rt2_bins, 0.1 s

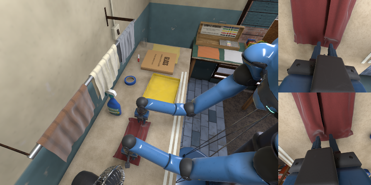R 583 -98 890, 0 0 -100, 100 -3 0, 30. L 586 163 887, 0 0 -100, -100 3 0, 27. Base. Camera 449 448 1845, 18 -64 -75, -97 -26 -1

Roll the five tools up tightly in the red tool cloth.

0 128 128 128 128 128 128 181 128 128 128 128 128 128 181 128 128 128
